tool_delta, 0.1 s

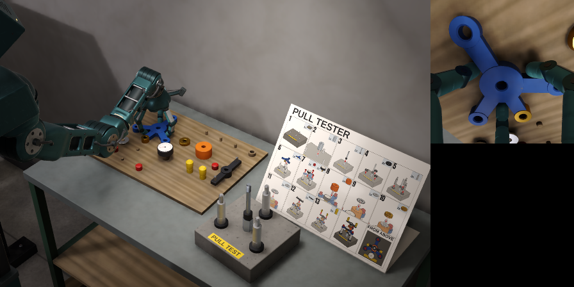R -199 1244 1709, 0 100 1, -13 1 -99, 67, tips 0 -40 152, 36 21 152, -37 21 152. Base. Camera 1271, -1 61 79, 100 1 0

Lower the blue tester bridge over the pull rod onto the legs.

R501500502500500500492t500505500i496498500m503498500 B500500500
